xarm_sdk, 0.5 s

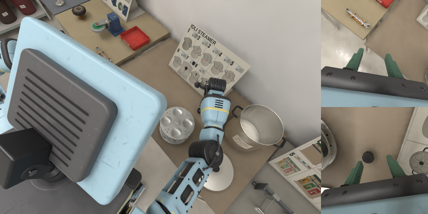R 671 -213 60, 0 0 -100, 100 7 0, 60. L 433 373 272, 56 9 -82, 17 -99 1, 55. Base. Camera 207 -203 852, 36 22 -91, 55 -83 2
right.set_servo_cartesian([671.4, -213.2, 60.5, -180.0, 0.2, 94.1])
right.set_gripper_position(464)
left.set_servo_cartesian([432.7, 372.9, 272.3, 179.6, -34.9, 10.0])
left.set_gripper_position(423)
base.move(0.0, 0.0, 0.0)

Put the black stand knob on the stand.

right.set_servo_cartesian([656.5, -210.6, 50.8, -180.1, 0.8, 94.1])
right.set_gripper_position(402)
left.set_servo_cartesian([432.9, 372.1, 272.3, 179.8, -34.9, 9.9])
base.move(0.0, 0.2, 0.0)
